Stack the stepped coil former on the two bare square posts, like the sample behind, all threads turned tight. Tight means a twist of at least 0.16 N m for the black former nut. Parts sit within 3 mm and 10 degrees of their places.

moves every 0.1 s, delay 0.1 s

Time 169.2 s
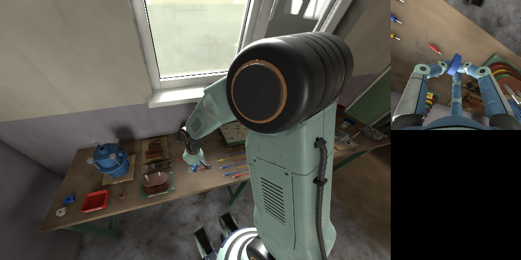C546 R498652333500600500403500476007t500482647i505506644m494506643e527519289 E474546

hold
hold
hold
hold
R500506499
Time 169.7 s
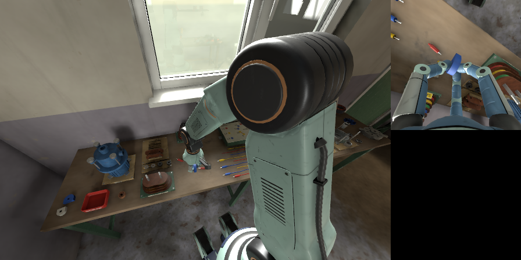C546 R498652333500600500403500476007t500482647i505506644m494506643e527519290 E474546

R500512499
R500520499
R500526498
R500528497
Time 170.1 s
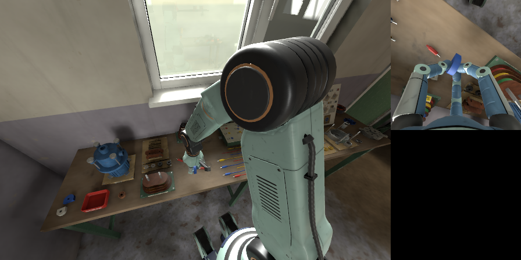C546 R498657332500600500403500476007t500482647i505506644m494506643e525521293 E474546

R500525497
R500519498
R501514499
R501509500
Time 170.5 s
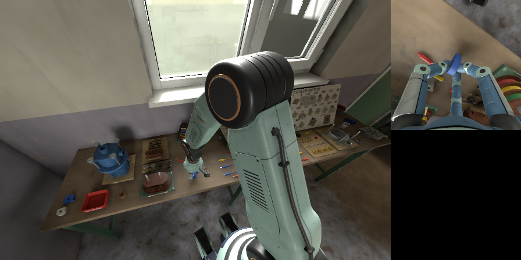C546 R498668331500600500403500476007t500482647i505506644m494506643e520527300 E474546

R500505500t500512494i491493493m509493494
Rt500504498i497497498m503498498
Rt500499500i501500500m499500500
Rt500497500i503502500m497502500
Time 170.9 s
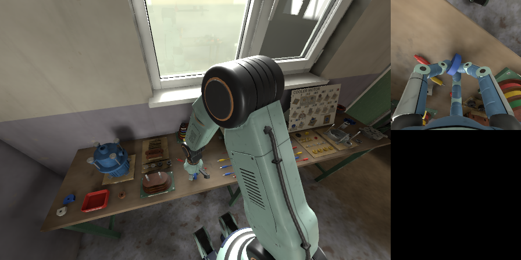C546 R498671331500600500403500476008t500482647i505506644m494506643e519528301 E474546

Rt500495500i504502500m496502500
Rt500483500i518509502m483509502
Rt500483500i522510503m480510503
Rt500490499m482508502
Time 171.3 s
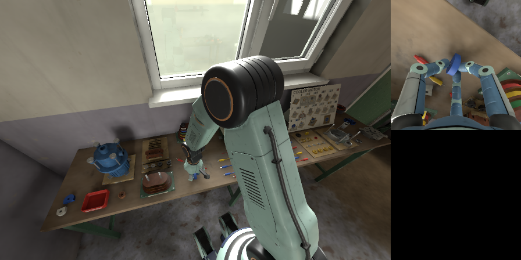C546 R498671331500600500403500476021t500474647i511509644m488509644e519528301 E474546

Rt500498500
Rt500501500
Ri502501500m498501500
R498499500
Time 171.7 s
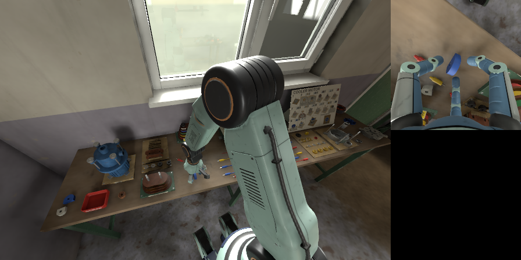C546 R498671331500600500403500476053t500464647i529517647m471517646e519528301 E474546

R495497499m499501501
R492495498
R491495498
R491496498
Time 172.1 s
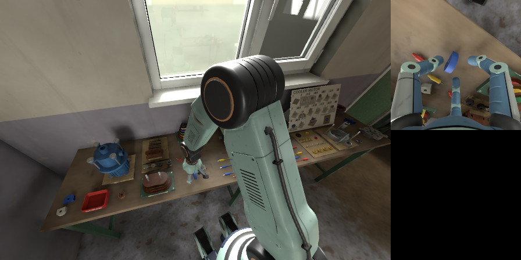C546 R496670331500600500403500476055t500464647i530518647m470518647e519528300 E474546

R492496498
R493497498
R493497499500501500500
R494497499
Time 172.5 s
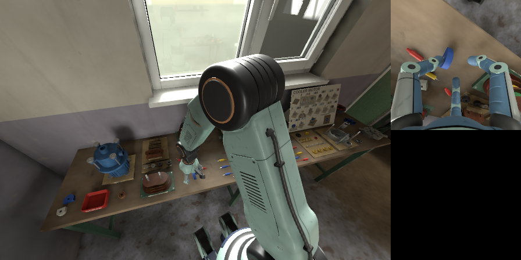C546 R493668330500600500403500476055t500464647i530518647m469518647e518527299 E474546

R495498498500503500500
R498497499500510501500
R503496501500517501500
R506497502499520500500
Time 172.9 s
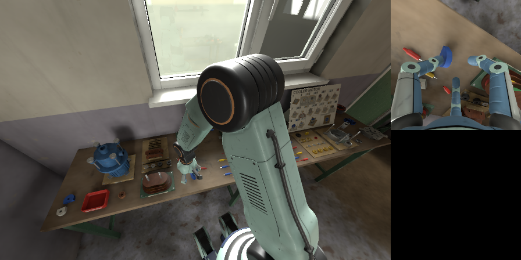C546 R491667329500600500401500483055t500464647i530518647m469518647e518527298 E474546

R506498502499519500500
R504499502500513500500
R502501501500506500500
R500501500500502500500
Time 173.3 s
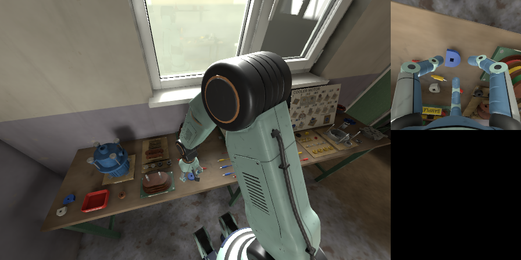C546 R493666330500600500400500509055t500464647i530518647m469518647e519526298 E474546

hold
R500500500
hold
hold
R502505500
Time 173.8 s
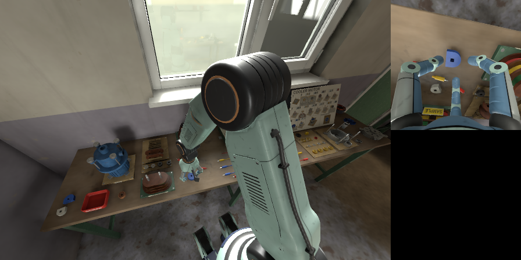C546 R493666330500600500401500511055t500464647i530518647m469518647e519526298 E474546

R504511500
R504515501500499500500
R503516501t500505500i496497500m505497500
R502512500
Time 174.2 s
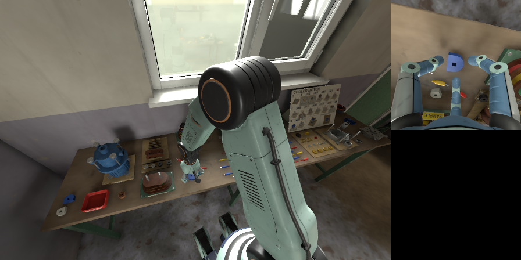C546 R495671330500600500401500510055t500464647i530518647m470518647e518528300 E474546

R500507500t500505500i496497500m505497500
Rt500505500i495497500m505497500
R500501500t500505500i495498500m505497500
Rt500505500i495498500m505497500
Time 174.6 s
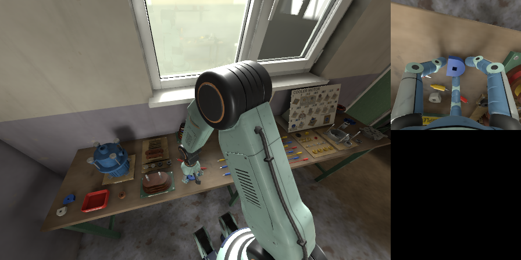C546 R495674330500600500401500510041t500471647i525514647m476514647e517531303 E474546

Rt500505500i495497500m505497500
Rt500501500i499499500m501499500
Rt500506497i492495496m508495496
Rt500512495i485491493m516491492
